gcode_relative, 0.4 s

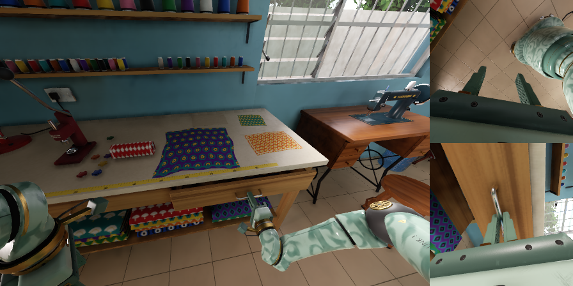R 559 -227 46, 100 0 -8, 8 0 100, 9. L 345 238 199, -7 0 -100, -82 -57 6, 59. Base. Head -10 35. Camera 220 -15 588, 81 -14 -58, -17 -98 0

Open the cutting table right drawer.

T1 G91 G1 X-40.3 Y-0.3 Z0.1 A0.0 B0.0 C0.0 S0.0
